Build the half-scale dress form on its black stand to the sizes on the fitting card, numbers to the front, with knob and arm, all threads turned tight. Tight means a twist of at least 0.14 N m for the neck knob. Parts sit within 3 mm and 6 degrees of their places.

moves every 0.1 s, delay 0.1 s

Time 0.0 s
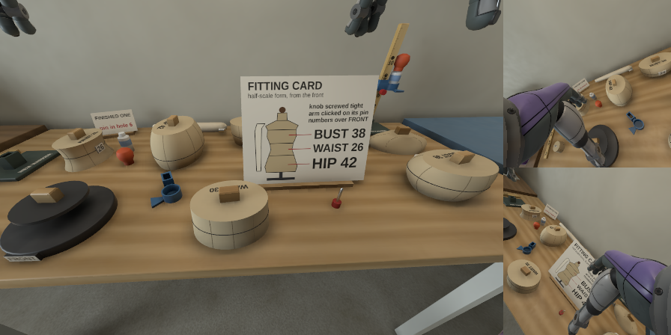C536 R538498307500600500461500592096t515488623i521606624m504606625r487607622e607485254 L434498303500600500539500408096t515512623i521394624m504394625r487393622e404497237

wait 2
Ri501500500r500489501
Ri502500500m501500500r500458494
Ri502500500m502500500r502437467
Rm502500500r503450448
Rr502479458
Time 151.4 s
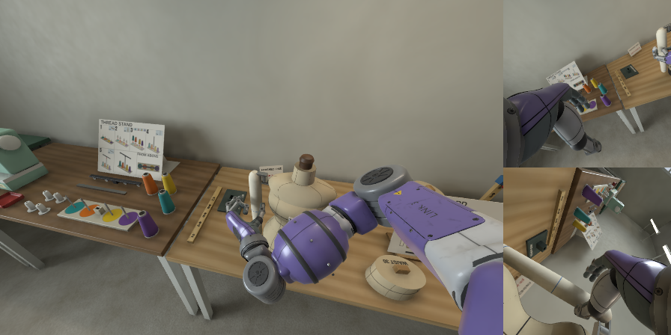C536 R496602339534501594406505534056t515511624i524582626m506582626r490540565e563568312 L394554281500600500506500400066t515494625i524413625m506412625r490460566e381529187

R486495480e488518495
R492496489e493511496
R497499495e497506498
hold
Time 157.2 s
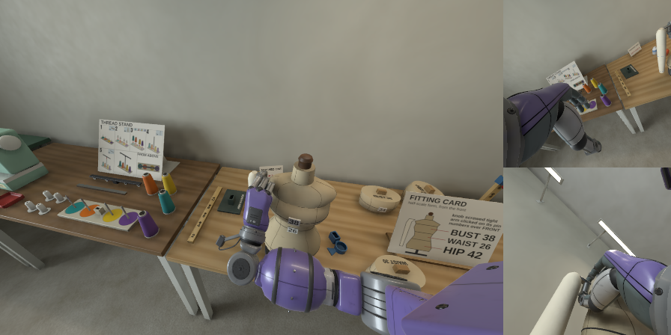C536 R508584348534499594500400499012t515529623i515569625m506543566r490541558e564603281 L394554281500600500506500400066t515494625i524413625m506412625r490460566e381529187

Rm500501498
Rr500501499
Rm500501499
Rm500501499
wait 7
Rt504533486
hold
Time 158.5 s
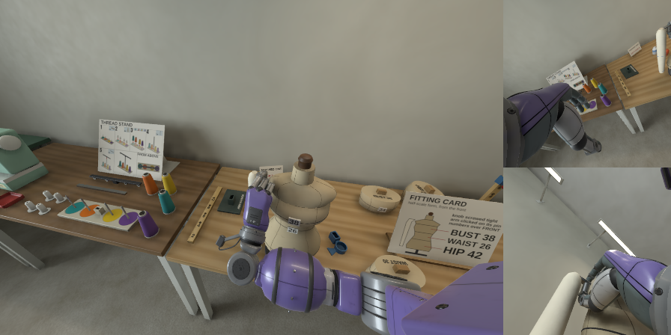C536 R508584348534500594500400499012t515530623i515569625m506545563r490543556e564603281 L394554281500600500506500400066t515494625i524413625m506412625r490460566e381529187

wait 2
R500501498500498500500
R499501496500496500500
R499501494500493500500
R500501493500492500500
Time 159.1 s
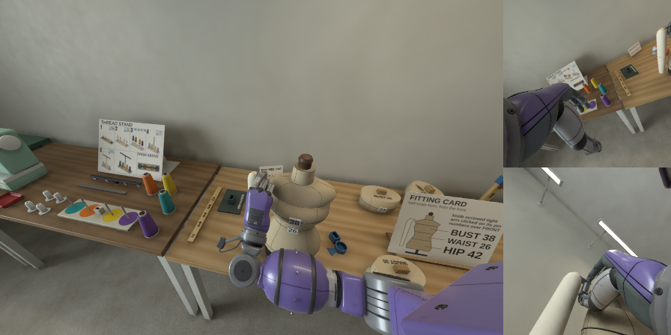C536 R507584347529499596500400499012t515530623i515569625m506545563r490543556e566602281 L394554281500600500506500400066t515494625i524413625m506412625r490460566e382529187

R500501494499494500500
R500501496499496500500
Rt504532485
hold
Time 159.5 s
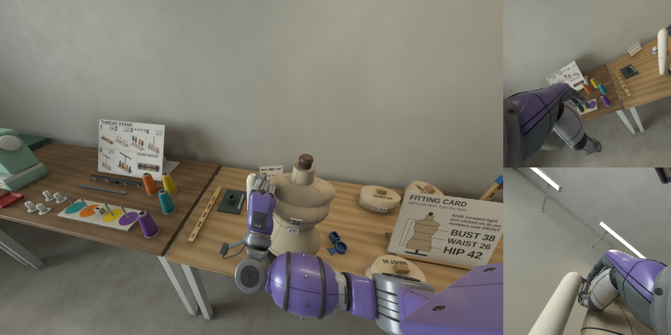C536 R507584346523500597500400500012t516530623i515569625m506545563r490543556e570601280 L394554281500600500506500400066t515494625i524413625m506412625r490460566e381529187

R500501499
hold
Rt503527489i505467487
R500501499500500500500t501512496i502485496
Rt500499500i500501500
hold
Rt500498500i500501500
Rt500498500i500501500
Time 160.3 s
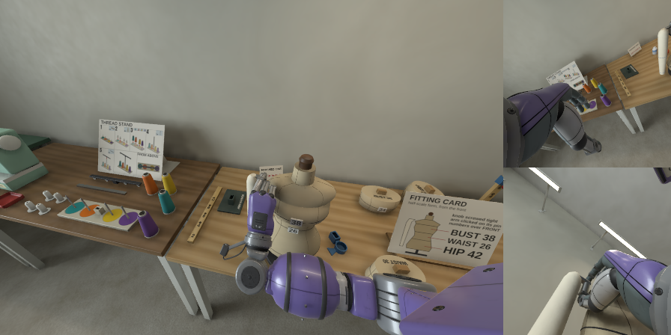C536 R507584345523500597500400500016t516528623i515572625m506545563r490543556e570601280 L394554281500600500506500400066t515494625i524413625m506412625r490460566e381529187

Rt500495500i500503500m500500501
Rt500487501i500510500m500499505r500498505
Rt500485501i500512500m500499506r500497506
R499500495t499489501i500508500m500500506r500498506
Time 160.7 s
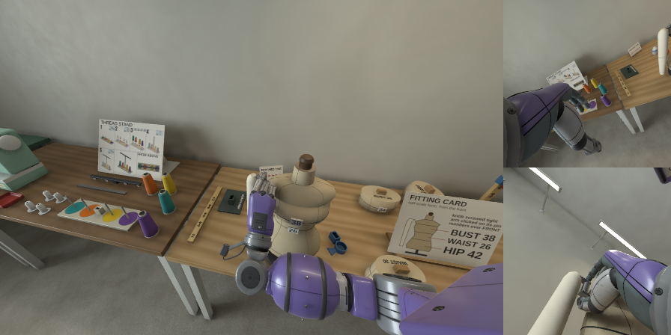C536 R507584345523500597500400500027t516519624i515579625m506544566r490541559e570601280 L394554281500600500506500400066t515494625i524413625m506412625r490460566e381529187

R497500488i500501500m500500506r500500505
R494500477i500498500m500499505r500500504
R492500467m500499504
R490500461e496508488
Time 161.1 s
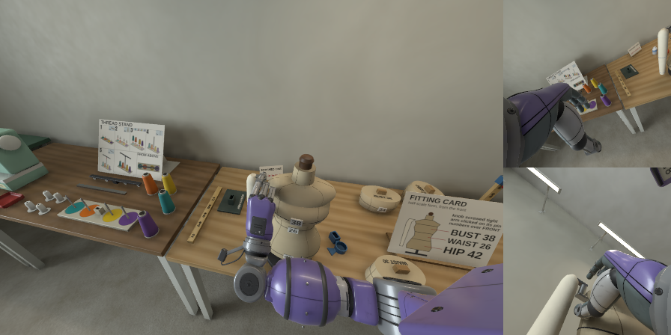C536 R506584338522500597500400500037t515511624i515583625m506544573r490540565e569604276 L394554281500600500506500400066t515494625i524413625m506412625r490460566e381529187

R490500461
R491500462
R492501466e493513475
R493500474e494511476
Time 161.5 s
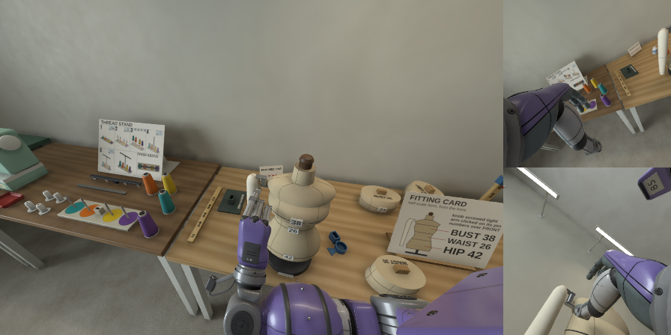C536 R502584322522500597500400500037t515511624i515582625m506543574r490540566e567608269 L394554281500600500506500400066t515494625i524413625m506412625r490460566e382529187

R495500482
R498499491
hold
hold
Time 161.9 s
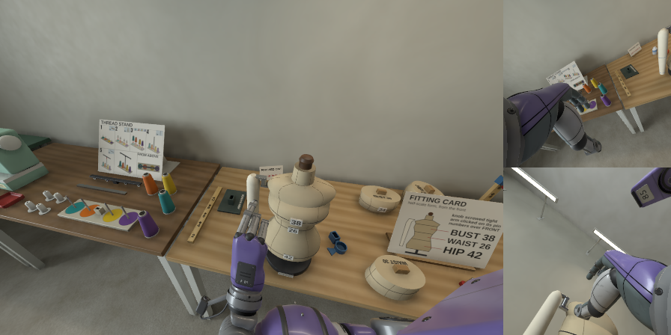C536 R501584316523500597500400500037t515511624i515582625m506543574r490540566e566609265 L394554281500600500506500400066t515494625i524413625m506412625r490460566e382529187

hold
hold
hold
hold
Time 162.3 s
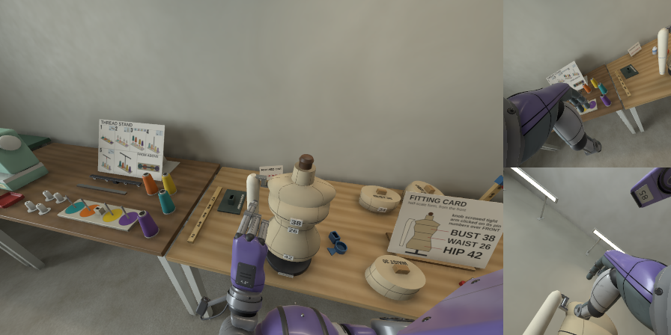C536 R501584316523500597500400500037t515511624i515582625m506543574r490540566e566609265 L394554281500600500506500400066t515494625i524413625m506412625r490460566e382529187

hold
hold
hold
hold
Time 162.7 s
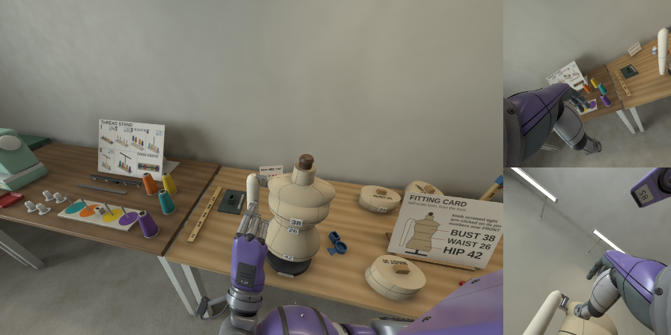C536 R501584316523500597500400500037t515511624i515582625m506543574r490540566e566609265 L394554281500600500506500400066t515494625i524413625m506412625r490460566e381529187

done
